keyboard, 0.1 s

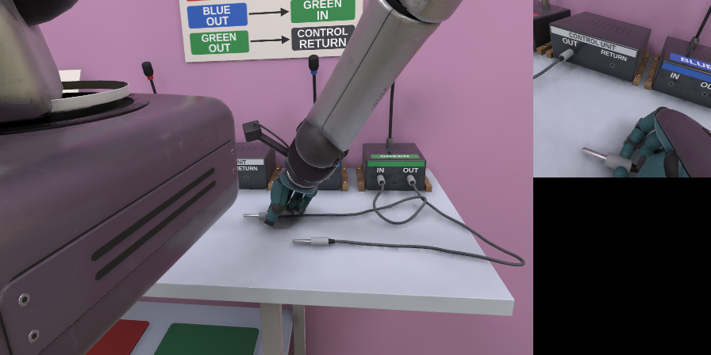R -12 329 725, -43 90 7, 16 0 99, 1, tips 18 34 106, 19 57 108, 7 44 64, -9 41 57, -21 41 52. Base. Camera 328, -2 32 95, 100 5 0

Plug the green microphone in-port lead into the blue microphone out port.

> r5 w1 e3 l1 x1 thumb 0 -4 3 index -1 4 3 middle 0 1 -1 little 0 1 -1
